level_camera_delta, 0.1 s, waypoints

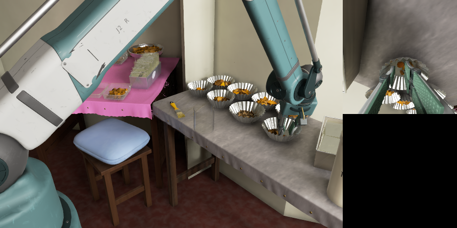R 432 670 1048, 2 91 41, -100 -2 8, 31. Camera 1412, -2 48 88, 100 5 0

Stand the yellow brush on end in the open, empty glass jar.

R496475504500500500500
